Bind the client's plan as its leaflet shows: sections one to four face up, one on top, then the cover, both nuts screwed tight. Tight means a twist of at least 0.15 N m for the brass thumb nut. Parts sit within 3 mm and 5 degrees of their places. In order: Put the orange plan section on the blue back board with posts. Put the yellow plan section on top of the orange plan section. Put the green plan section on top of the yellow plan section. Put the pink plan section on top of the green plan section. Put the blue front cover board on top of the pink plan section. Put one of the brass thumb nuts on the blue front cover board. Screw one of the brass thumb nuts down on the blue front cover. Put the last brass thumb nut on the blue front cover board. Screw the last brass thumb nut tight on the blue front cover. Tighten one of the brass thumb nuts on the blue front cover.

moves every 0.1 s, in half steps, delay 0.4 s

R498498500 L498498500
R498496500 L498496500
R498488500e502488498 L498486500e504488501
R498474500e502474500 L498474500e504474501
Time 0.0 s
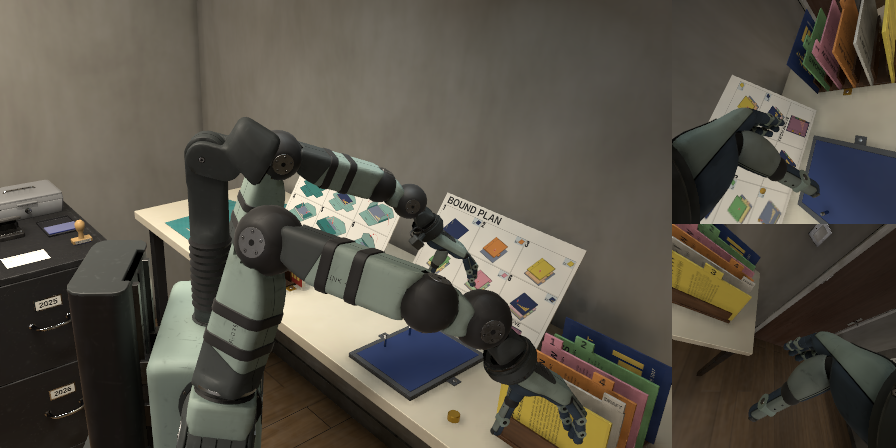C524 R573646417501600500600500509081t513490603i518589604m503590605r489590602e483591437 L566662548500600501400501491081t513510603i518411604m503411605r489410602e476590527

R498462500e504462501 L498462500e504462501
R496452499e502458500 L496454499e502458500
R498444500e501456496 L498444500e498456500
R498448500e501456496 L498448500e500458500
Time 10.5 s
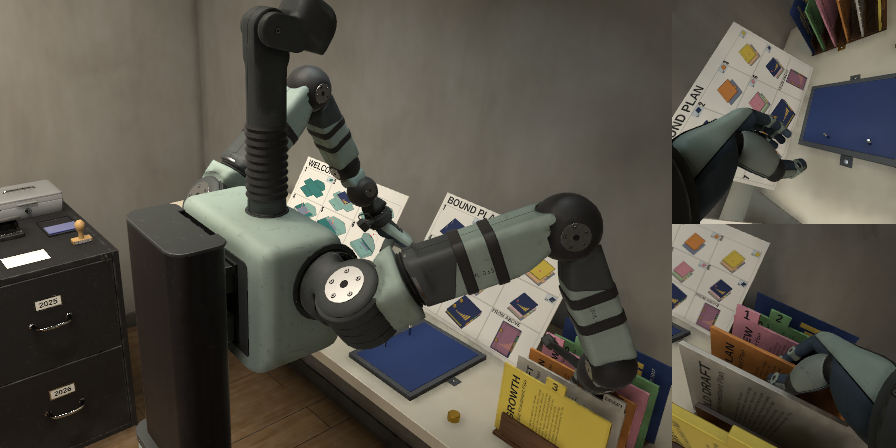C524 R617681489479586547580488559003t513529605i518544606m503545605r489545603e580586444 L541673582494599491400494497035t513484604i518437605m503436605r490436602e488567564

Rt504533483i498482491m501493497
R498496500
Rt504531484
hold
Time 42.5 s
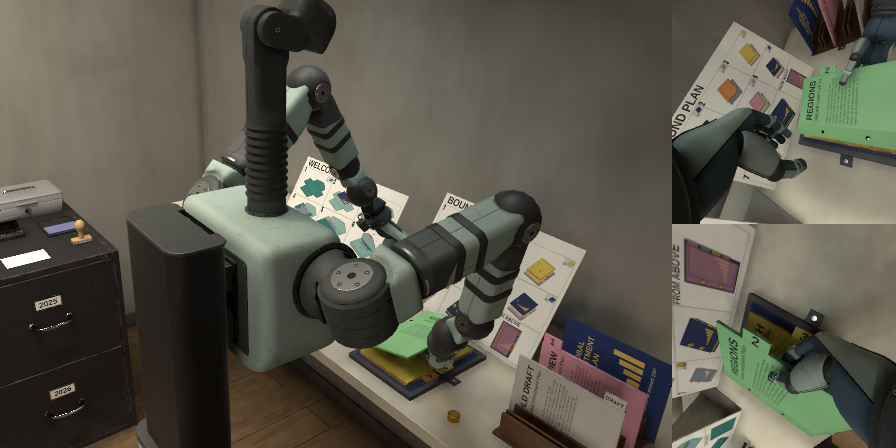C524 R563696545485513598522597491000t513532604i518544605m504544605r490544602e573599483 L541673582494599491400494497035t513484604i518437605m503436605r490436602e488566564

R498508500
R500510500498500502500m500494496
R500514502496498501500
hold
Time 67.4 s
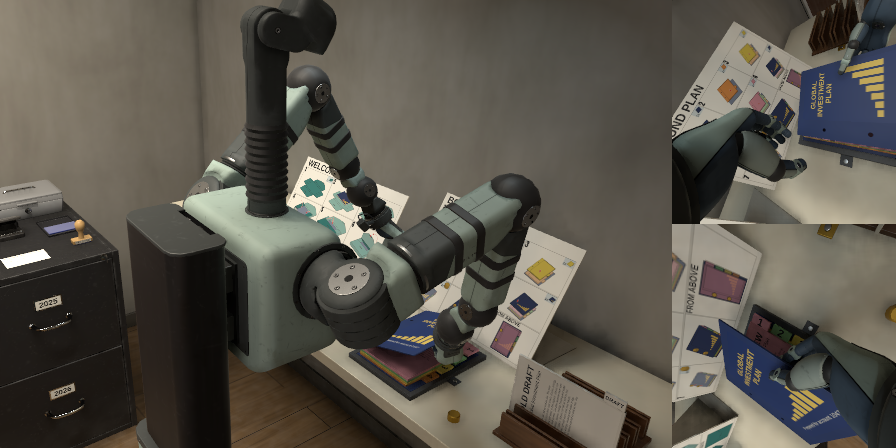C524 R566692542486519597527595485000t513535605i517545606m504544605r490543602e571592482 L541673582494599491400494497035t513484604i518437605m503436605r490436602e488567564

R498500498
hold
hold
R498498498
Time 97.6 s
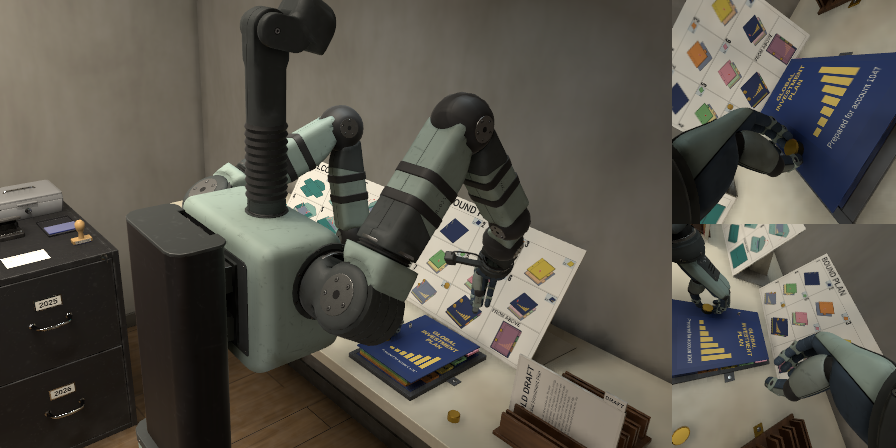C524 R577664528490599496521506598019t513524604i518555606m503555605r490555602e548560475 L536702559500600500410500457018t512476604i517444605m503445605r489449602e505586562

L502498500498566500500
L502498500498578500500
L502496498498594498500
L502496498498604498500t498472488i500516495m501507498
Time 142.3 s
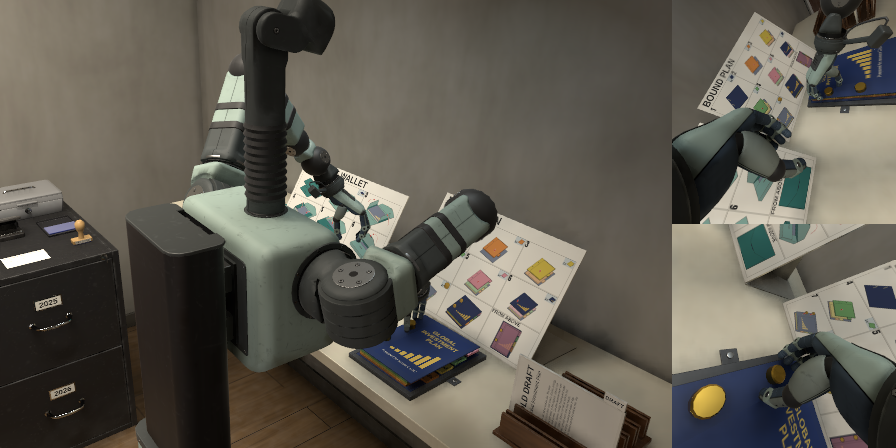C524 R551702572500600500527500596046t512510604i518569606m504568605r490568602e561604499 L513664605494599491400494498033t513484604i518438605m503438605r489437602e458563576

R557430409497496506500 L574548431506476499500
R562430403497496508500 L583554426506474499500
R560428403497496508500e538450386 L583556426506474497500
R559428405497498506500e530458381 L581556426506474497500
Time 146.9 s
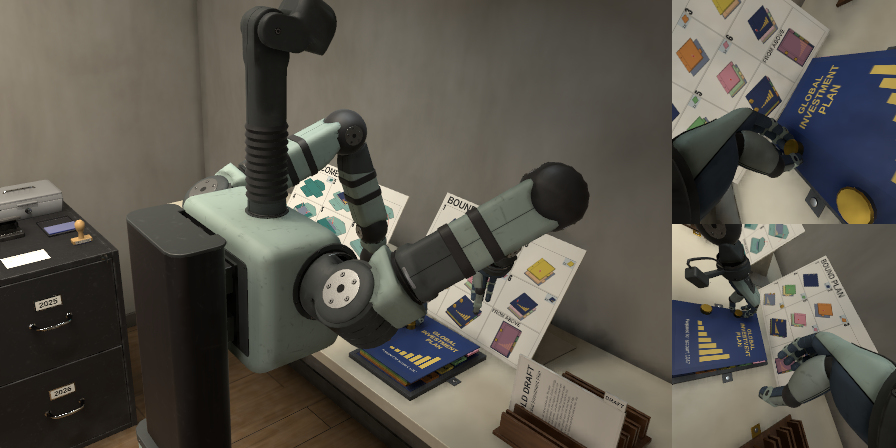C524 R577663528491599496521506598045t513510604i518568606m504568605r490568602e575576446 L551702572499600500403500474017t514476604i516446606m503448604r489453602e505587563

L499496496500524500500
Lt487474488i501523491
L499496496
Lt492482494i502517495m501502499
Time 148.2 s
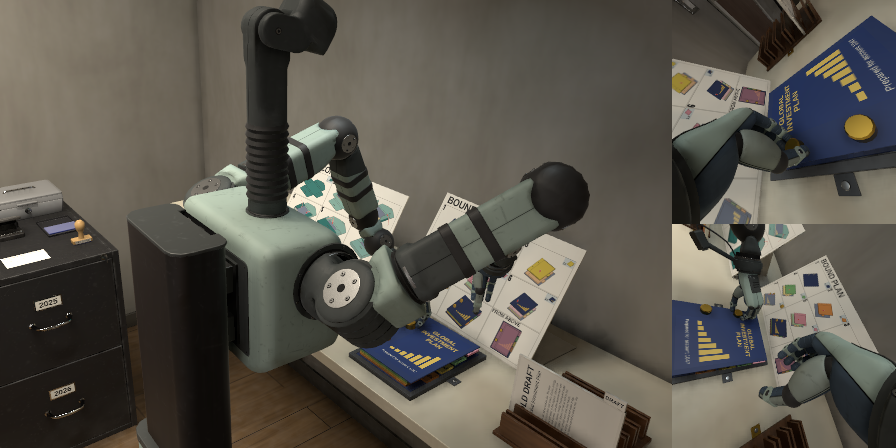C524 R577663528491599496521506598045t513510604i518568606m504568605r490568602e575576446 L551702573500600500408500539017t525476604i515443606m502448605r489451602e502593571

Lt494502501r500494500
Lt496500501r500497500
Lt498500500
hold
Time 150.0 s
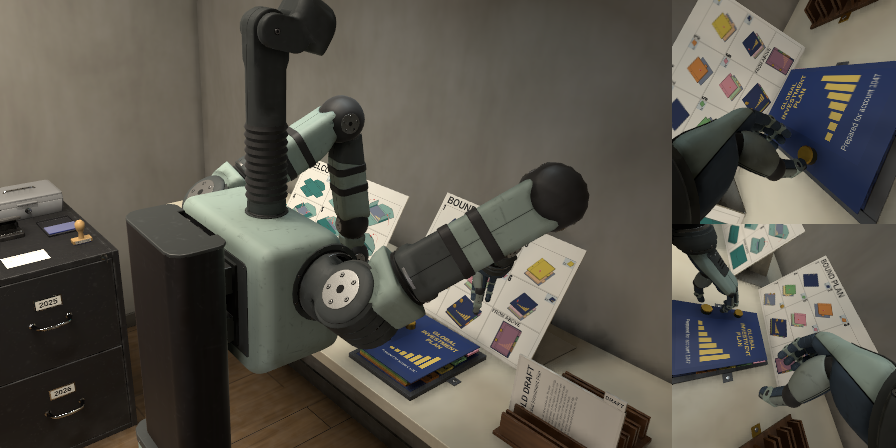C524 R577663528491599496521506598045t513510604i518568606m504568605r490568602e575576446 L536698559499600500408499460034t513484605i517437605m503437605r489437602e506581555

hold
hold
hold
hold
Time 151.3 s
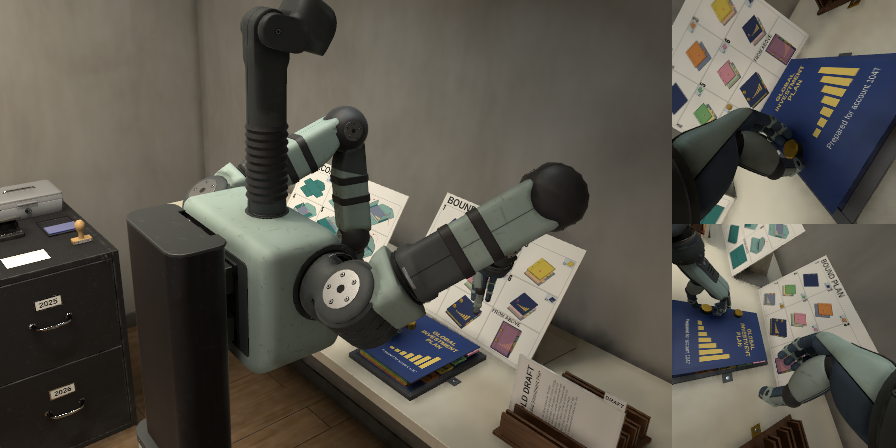C524 R577663528491599496521506598045t513510604i518568606m504568605r490568602e574576446 L536702559500600500410500457025t513479605i518442605m503441605r489442602e507585558

Lt502476491i499514495m501506497
L498500500t503468486i499518493m501509496
Lt503470487
Li499518493m500510496r500501500
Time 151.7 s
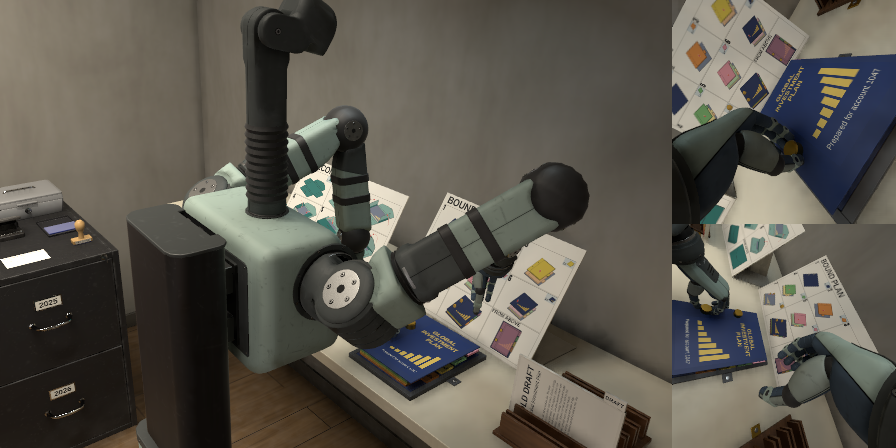C524 R577663528491599496521506598045t513510604i518568606m504568605r490568602e574576446 L536702559500600500410500457020t513477605i518446606m503445605r489450602e507585558

hold
L498498500500504500500
L498500500500528502500
L498500500500552502500
L498498502498566500500
L498498502498580498500
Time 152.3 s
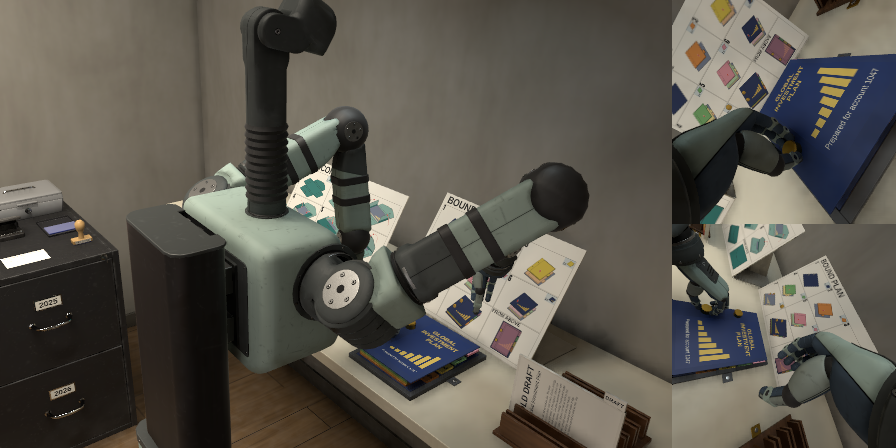C524 R577663528491599496521506598045t513510604i518568606m504568605r490568602e574576446 L536702559500600500409500458016t513475604i518447605m503445605r489452602e507585558

L500498500498596498500t498473487
L500496500498582498500t494473488i499518493m502507497
L500496502500544498500t493476489i499515494m502509497
hold
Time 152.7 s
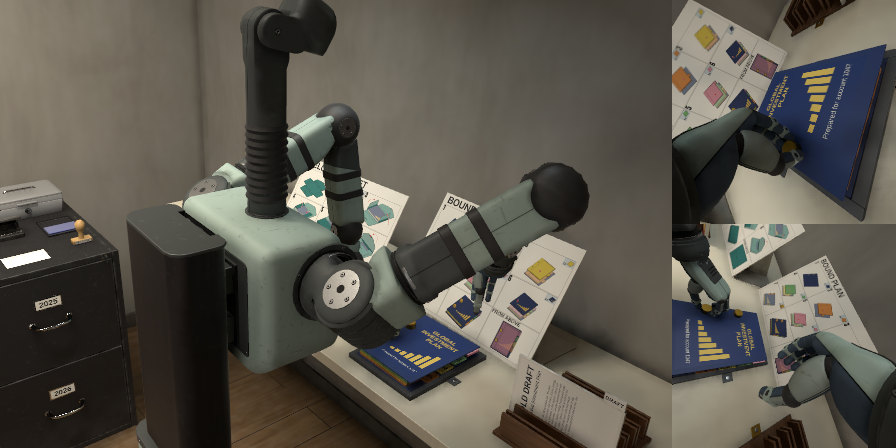C524 R577663528491599496521506598045t513510604i518568606m504568605r490568602e575576446 L536703559499600500400499494014t518474604i518447605m502447604r489452602e500586570

Lt496483491i499512495m500509497r500502500
Lt496486493m500509497r500503500
L498500502500500500500t496486493i499512495
Lt495485493m501509497r500502500
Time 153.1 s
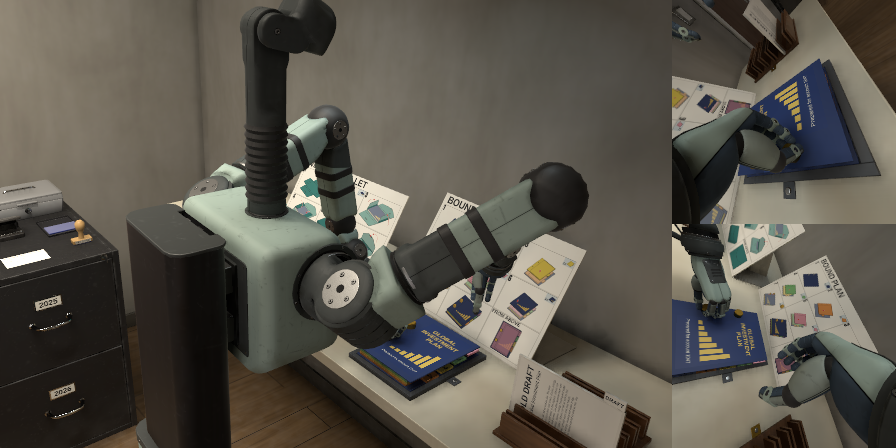C524 R577663528491599496521506598045t513510604i518568606m504568605r490568602e574576446 L536703558500600499408500539000t521460600i518455603m504448604r489452602e498588573

Lt495486492i498513494m501510496r500502500
Lt496486492
L496498499500500500500i499514494r500502500
R496498499
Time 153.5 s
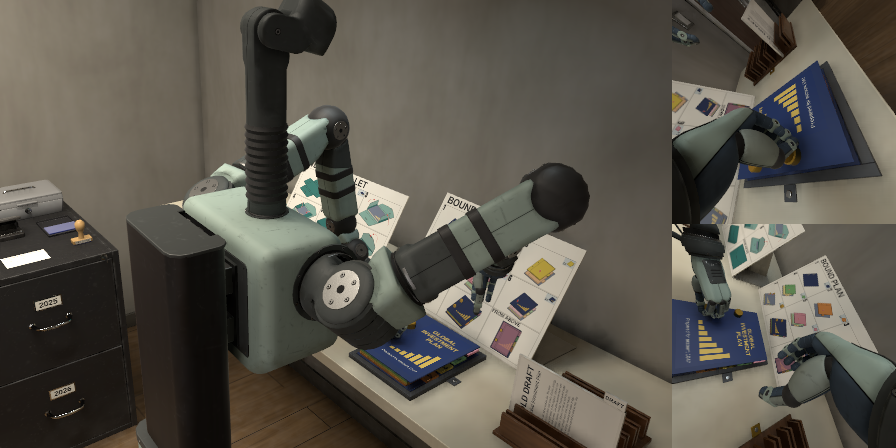C524 R577663528491599496521506598045t513510604i518568606m504568605r490568602e575576446 L536703558500600500408500539000t521458599i519456603m503449605r489454602e498588573

hold
Lm500508497
hold
L493500505t497491493i502512495m500506497r500499500
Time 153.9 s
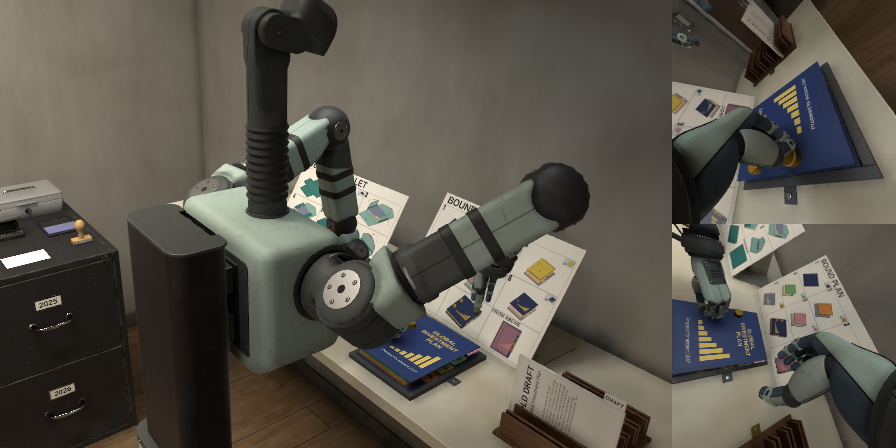C524 R577663528491599496521506598045t513510604i518568606m504568605r490568602e574576446 L537702557501600499408501540000t520457599i514454604m504451604r489457602e498588573

L492500511502496502500t496505500i502502499m500499499r500492500
L492500513502494502500t494521503i502489502m500490500r500488500
Lt494527504i502483502m500489500r500484500
L495502509502494500500t492530506m500489501
L492504511502492502500t490529506i501492501m500495501
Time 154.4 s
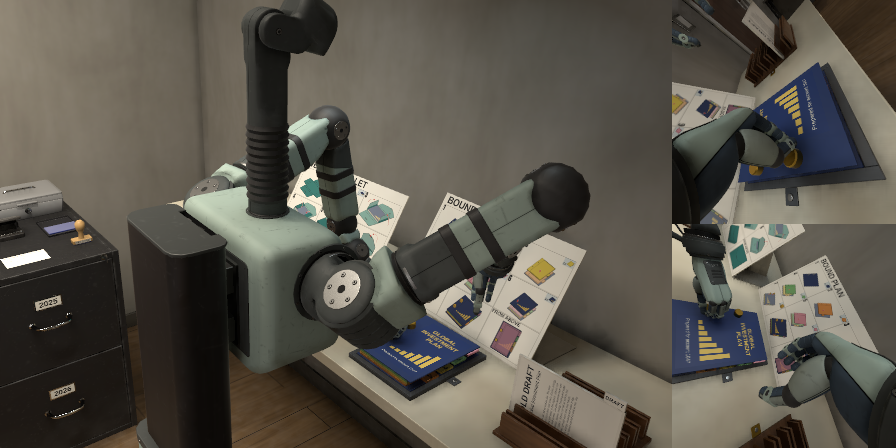C524 R577663528491599496521506598045t513510604i518568606m504568605r490568602e574576446 L537702558500600499408501539000t520457599i514454604m504451605r489455602e498588573

L490508511502470502500t488529505i501498500
L488510513501432504500t486531504
L495504503500412502500t490516501i501501500
L496498497502416500500t501496500i501501499
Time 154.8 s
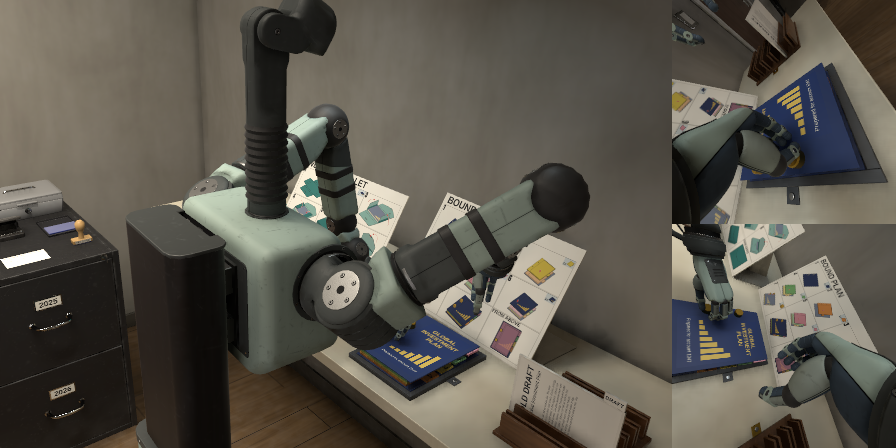C524 R577663528491599496521506598045t513510604i518568606m504568605r490568602e574576446 L537701558501600499407501536017t520468599i516438606m504439605r489440602e497587573

L497498495504426501500t505488500
L498498498502440500500t505488501i501501499
L500496500502466498500
Lt501496500
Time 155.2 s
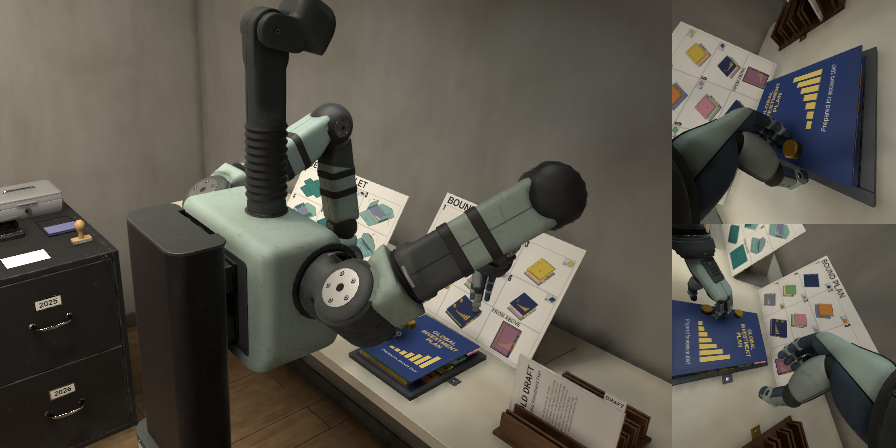C524 R577663529491599495521507598045t513510604i518568606m504568605r490568602e574576447 L536703560499600499401499483043t507495604i517438606m504439606r489439602e502585566

hold
L498500502500500500500
hold
hold
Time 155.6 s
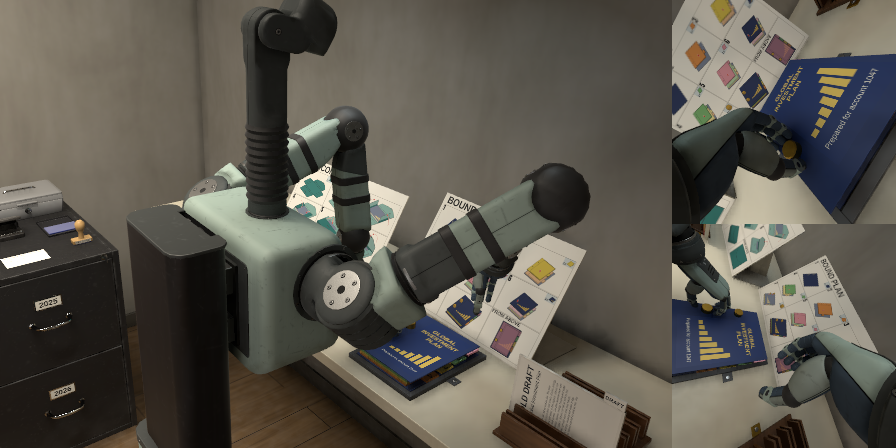C524 R577663528491599496521506598045t513510604i518568606m504568605r490568602e574576446 L536702559500600500410500457031t512483605i518439605m504439606r489439602e507585557

hold
hold
Li500501500m500502500r500502500
L496498499t500496500i500504500m500505500r500505500
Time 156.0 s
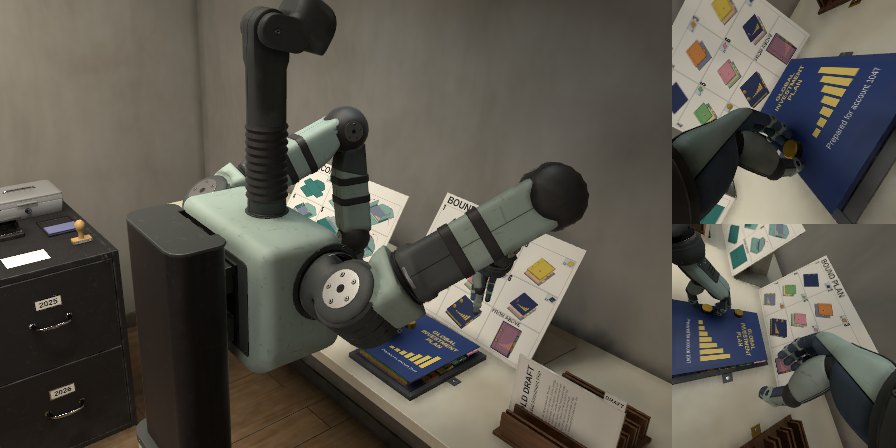C524 R577663528491599496521506598045t513510604i518568606m504568605r490568602e574576446 L536702559500600500410500457030t512482604i518439605m504439606r489439602e507585557

Lt500493500i500508500m500508500r500509500
Lt500490500i500510500m500506500r500506500
Lt500496500i500505500m500501499r500506500
Lt501493498i499504498m500504498
Lt502483494i499509496m500507497
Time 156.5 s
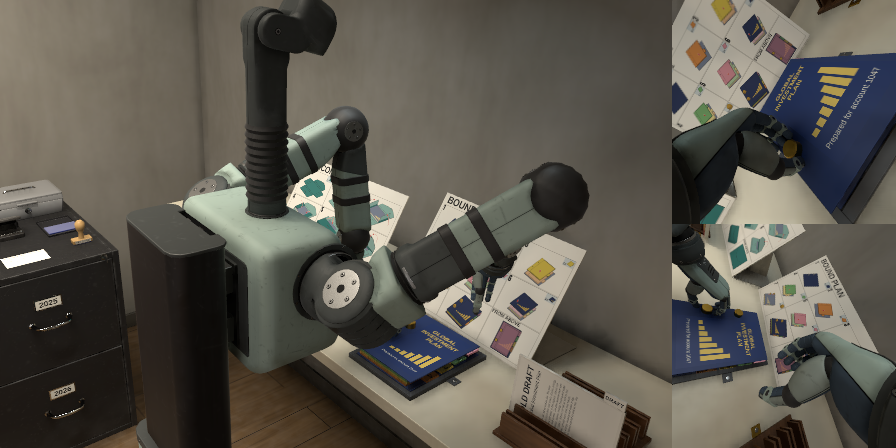C524 R577663528491599496521506598045t513510604i518568606m504568605r490568602e574576446 L536702559500600500410500457023t513479604i518443605m504443606r489444603e507585557

Lt502479492i499512495m500508497
L498498502t502481493i499512496
L498498502t501481493i499512496m501509497r500502500
hold
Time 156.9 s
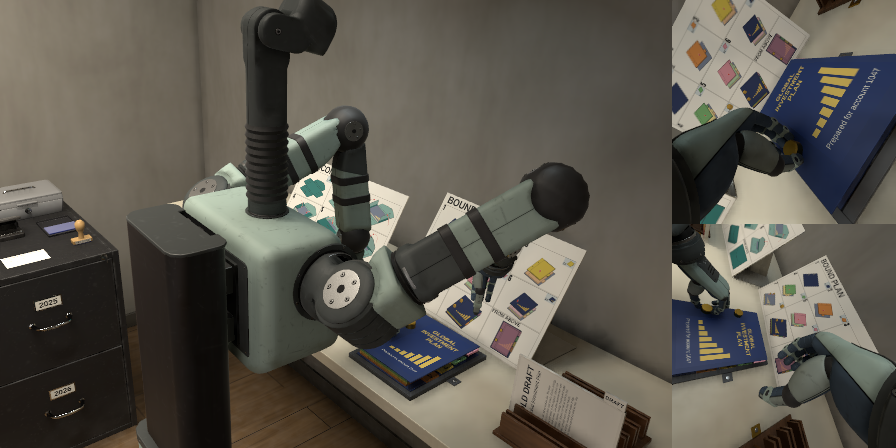C524 R577663528491599496521506598045t513510604i518568606m504568605r490568602e574576446 L536702559500600500410500457018t513476604i518445605m503445605r489450603e507585557

Lt502478492i499514496m501510497
Lt502475490i499516495
Lt502472488i499517494m500511496
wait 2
L498500502500528502500
L497500504500556502500
L499498504498572498500
L501498504498584498500
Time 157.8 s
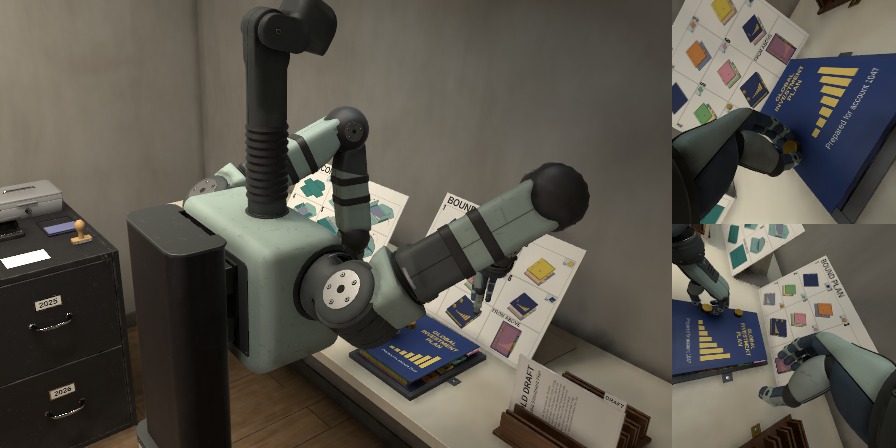C524 R577663528491599496521506598045t513510604i518568606m504568605r490568602e574576446 L536702559500600500410500457016t513475604i519447605m503445606r489452602e507585557

L502498502498586498500t496473488
L502496500498558498500
L502496498498524498500t489474488i498517493m501507497
hold
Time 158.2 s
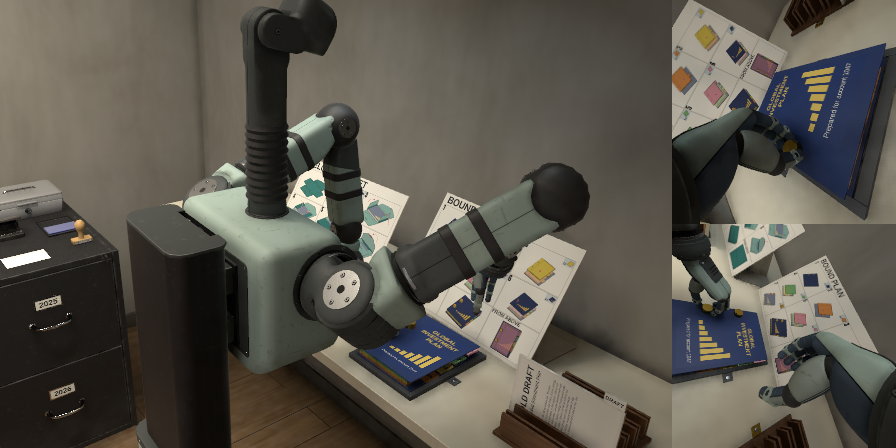C524 R577663528491599496521506598045t513510604i518568606m504568605r490568602e574576446 L536703560499600500400499495014t519474604i519447605m503447605r489452602e500586570

hold
L504498501500536500500t488474487
L508498503500566500500
L507496507500554498500t487474487
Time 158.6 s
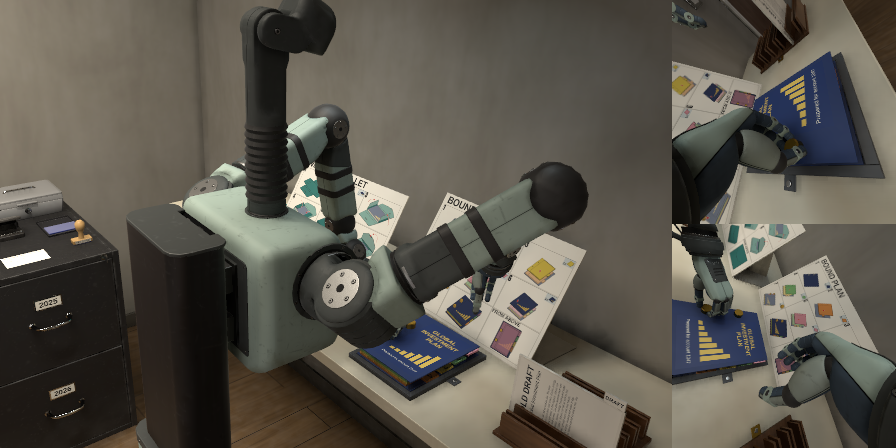C524 R577663528491599495521506598045t513510604i518568606m504568605r490568602e574576446 L536703560500600500404500528014t522473604i518446605m502449605r489452602e498588573

L507496509
Lt485475488m502508496
hold
Lt491480492i500512496m501506497
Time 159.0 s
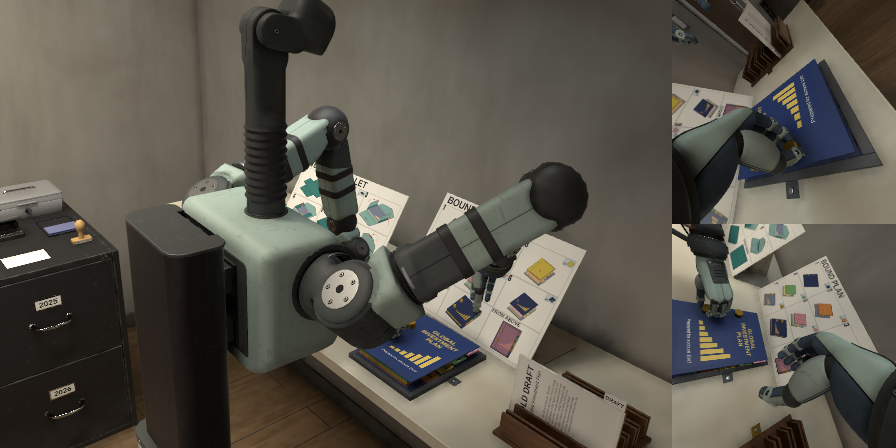C524 R577663528491599496521506598045t513510604i518568606m504568605r490568602e574576446 L536703559499600500415499553012t521473603i517448605m502448605r489452602e498589574

L507496507t495493498i500504499m500503499
L505496505t500501500i500499500m499500500
L504496503r500499500
L500496500i500499500m500499500r500498500
L499494496t497500500m500498500
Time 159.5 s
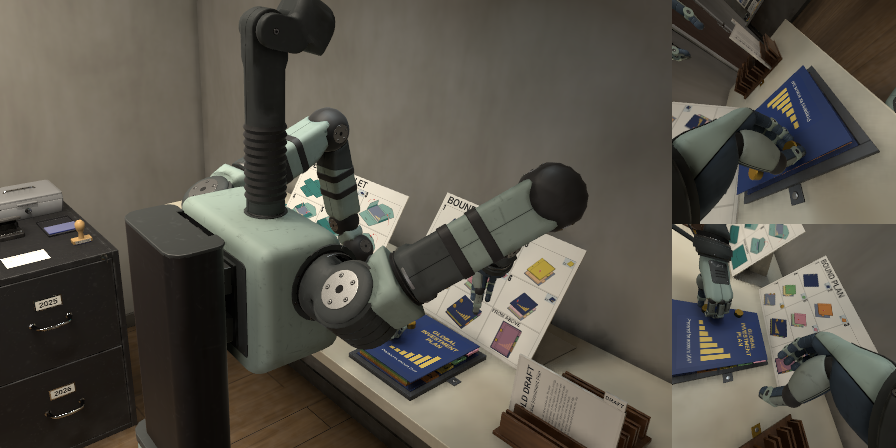C524 R577663528491599496521506598045t513510604i518568606m504568605r490568602e575576446 L536703560499600499417500556013t522473603i517447605m503448605r489452602e498590574

L497488495t497502500i500497500m500496500r500496500
L497470495t494507500i500493500m500492500r500492500
L490452499t491512500i500489500m501490500r500486500
L471434502t492513500i500488500m501489500
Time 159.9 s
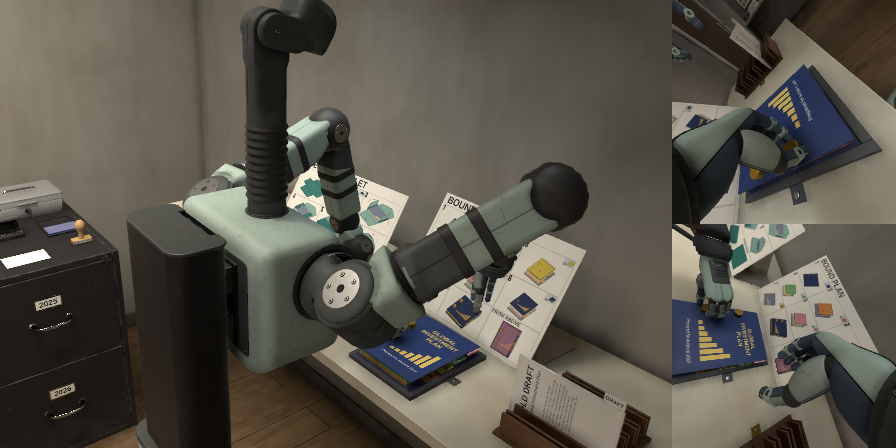C524 R577663528491599495521506598045t513510604i518568606m504568605r490568602e575576446 L536702560500600500417500556017t524475604i517445605m502447605r489450602e498589574

L453422506t495511500i501489500m501489500r500486500
L440418508i501494500
L438418508m500496500
L436416507
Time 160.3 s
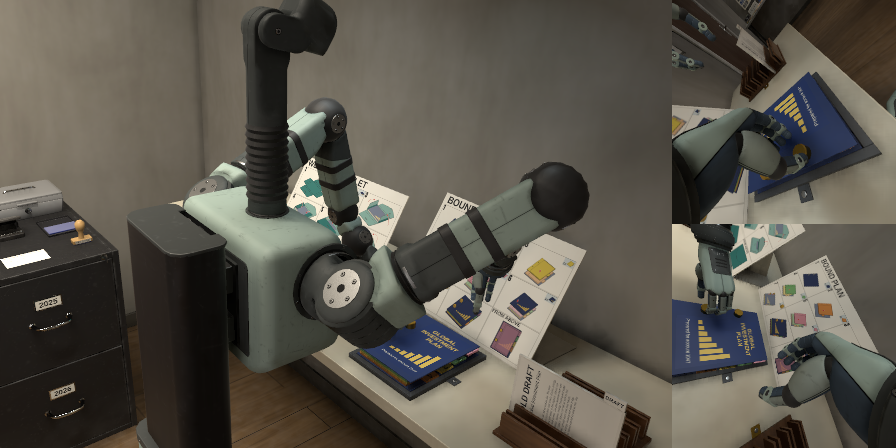C524 R577663528491599496521506598045t513510604i518568606m504568605r490568602e575576446 L534693560500600500418500557037t515485604i517435605m503436605r489438603e494580572

L442424508
L463452505
hold
hold
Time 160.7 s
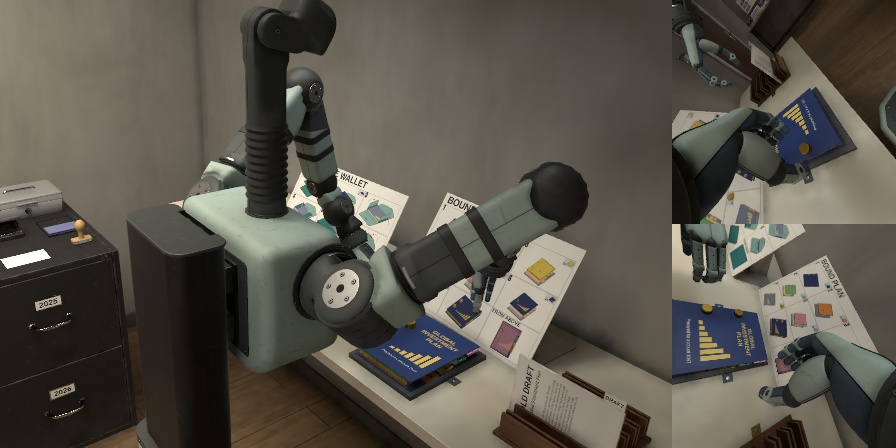C524 R577663528491599496521506598045t513510604i518568606m504568605r490568602e575576446 L521676562500600500417500556050t513492604i518429605m503429605r489429603e480565568

hold
hold
hold
hold
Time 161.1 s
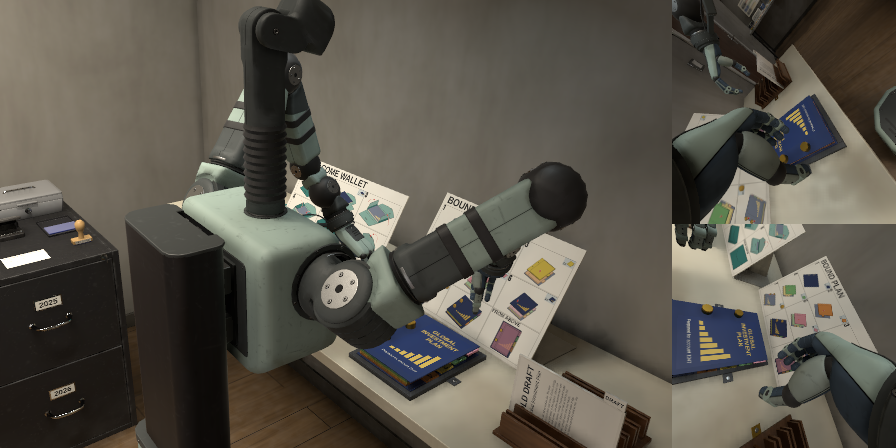C524 R577663528491599496521506598045t513510604i518568606m504568605r490568602e575576446 L517670563500600500417500556050t513492604i518429605m503429605r489429603e474560566

hold
hold
hold
hold
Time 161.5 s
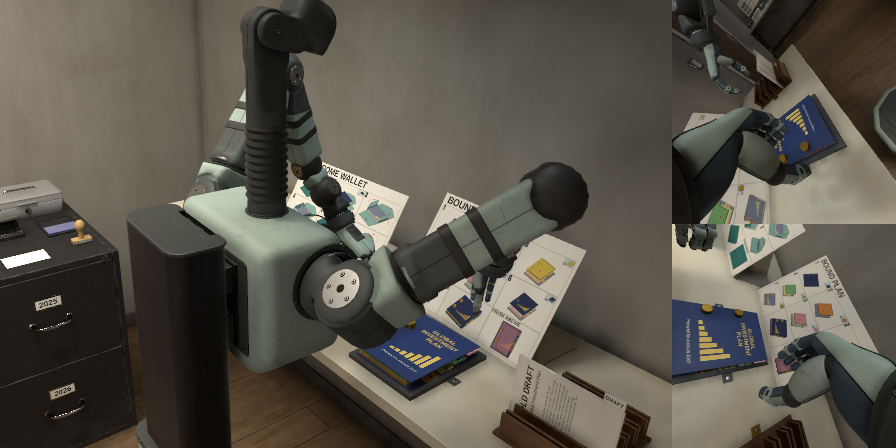C524 R577663528491599496521506598045t513510604i518568606m504568605r490568602e574576446 L517670563500600500417500556050t513492604i518429605m503429605r489429603e474560566

L498498498
hold
hold
hold
hold
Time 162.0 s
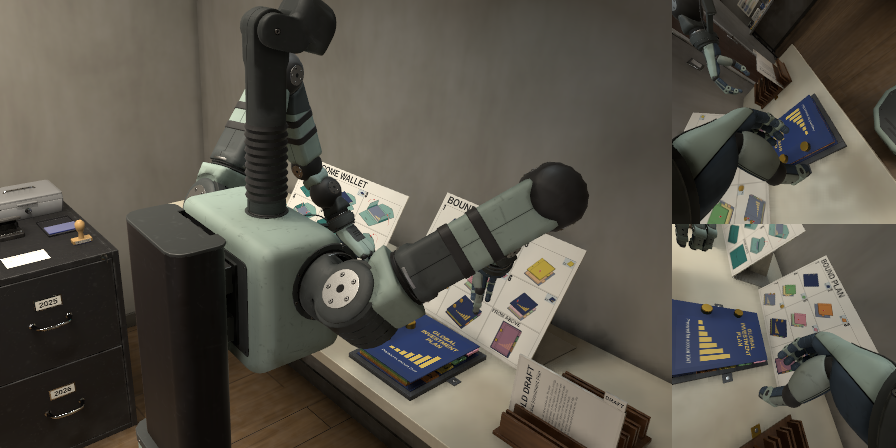C524 R577663528491599495521506598045t513510604i518568606m504568605r490568602e574576446 L517670563500600500417500556050t513492604i518429605m503429605r489429603e474560566

hold
hold
hold
hold
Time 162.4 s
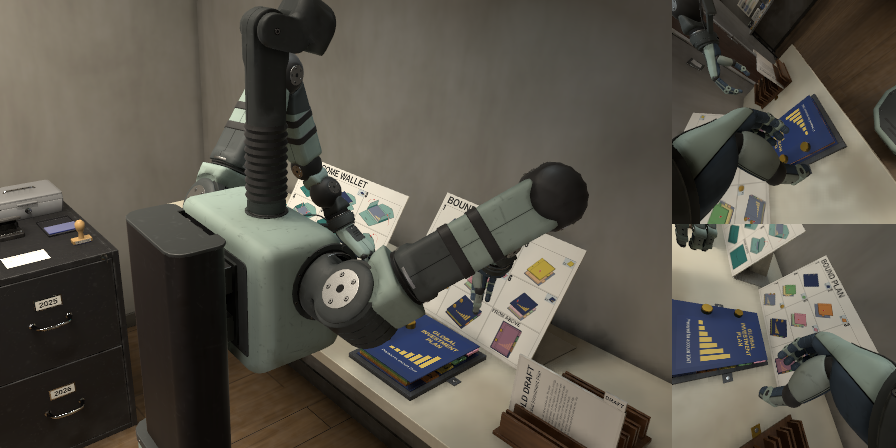C524 R577663528491599496521506598045t513510604i518568606m504568605r490568602e574576446 L517670563500600500417500556050t513492604i518429605m503429605r489429603e474560565

hold
hold
hold
hold
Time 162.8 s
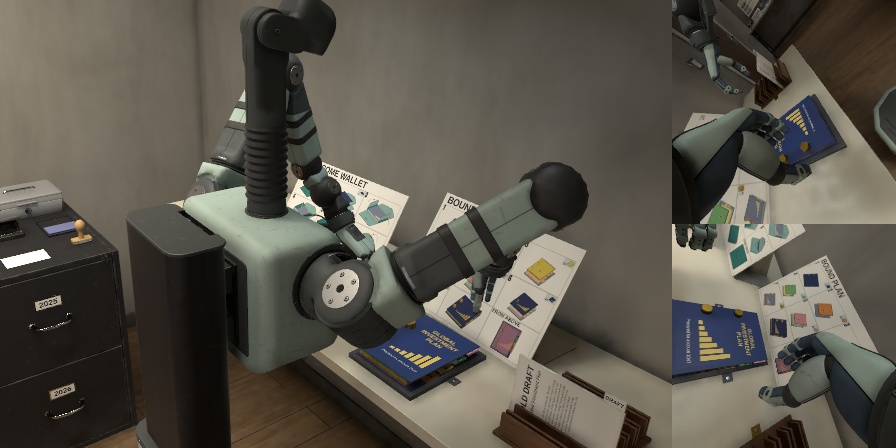C524 R577663528491599496521506598045t513510604i518568606m504568605r490568602e574576446 L517670563500600500417500556050t513492604i518429605m503429605r489429603e474560565

done
